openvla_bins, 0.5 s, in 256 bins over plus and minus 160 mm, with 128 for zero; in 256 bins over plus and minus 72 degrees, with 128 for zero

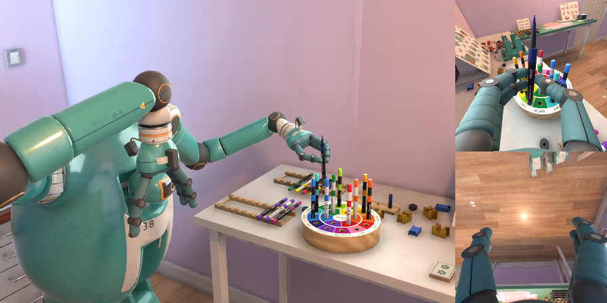R -122 116 987, 4 94 33, 60 -29 75, 126, tips 0 -75 146, 12 74 147, -12 74 147. L 287 19 1600, 51 50 -70, -86 34 -38, 8, tips 0 13 145, 12 -12 146, -12 -12 146. Base. Camera 764, -5 -94 -33

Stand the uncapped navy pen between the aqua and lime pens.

128 128 128 128 128 128 255 128 128 128 128 128 128 128 128 128 133 163 116 114 127 136 0 128 128 128 128 128 128 128 128 128 128 128 128
